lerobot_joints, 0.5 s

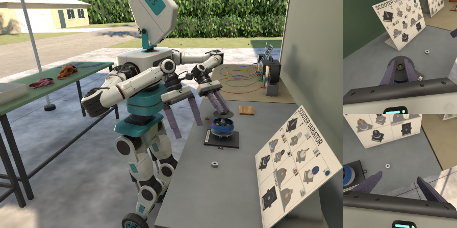R joints 73 73 -52 125 -105 99 61, 449 -353 189, 41 -11 -91, -27 -96 0, 126. L joints 91 24 -94 119 -141 68 76, 509 -56 163, 68 -40 -62, -51 -86 0, 31. Torso joints 365. Base. Camera 781 -1136 625, -43 81 -40, 89 45 -3
{"right_j1.pos": 72.5, "right_j2.pos": 73.1, "right_j3.pos": -52.5, "right_j4.pos": 125.0, "right_j5.pos": -105.1, "right_j6.pos": 98.7, "right_j7.pos": 61.4, "right_grip.pos": 98, "left_j1.pos": 90.5, "left_j2.pos": 23.6, "left_j3.pos": -93.8, "left_j4.pos": 119.0, "left_j5.pos": -141.4, "left_j6.pos": 68.5, "left_j7.pos": 76.4, "left_grip.pos": 24, "t1.pos": 365.2, "forward.pos": 0.0, "left.pos": 0.0, "turn_left.pos": 0.0}

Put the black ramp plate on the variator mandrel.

{"right_j1.pos": 72.5, "right_j2.pos": 73.1, "right_j3.pos": -52.5, "right_j4.pos": 125.1, "right_j5.pos": -105.1, "right_j6.pos": 98.7, "right_j7.pos": 61.5, "right_grip.pos": 98, "left_j1.pos": 89.6, "left_j2.pos": 23.6, "left_j3.pos": -94.2, "left_j4.pos": 119.2, "left_j5.pos": -142.8, "left_j6.pos": 68.4, "left_j7.pos": 76.8, "left_grip.pos": 0, "t1.pos": 365.3, "forward.pos": 0.0, "left.pos": 0.0, "turn_left.pos": 0.0}
